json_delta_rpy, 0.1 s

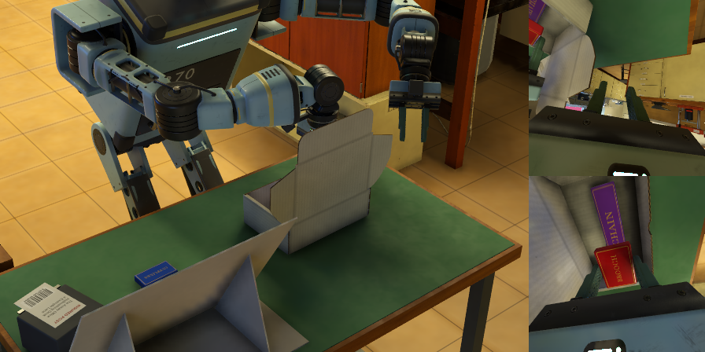R 522 41 113, 0 -1 -100, -100 1 0, 55. L 644 204 194, 55 -56 -62, 72 70 1, 35. Base. Camera 1732 -1093 1145, -66 53 -54, 63 78 0

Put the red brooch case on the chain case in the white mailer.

{"right": {"position": {"x": -0.1, "y": 0.2, "z": -15.1}, "grip": 0.43}}
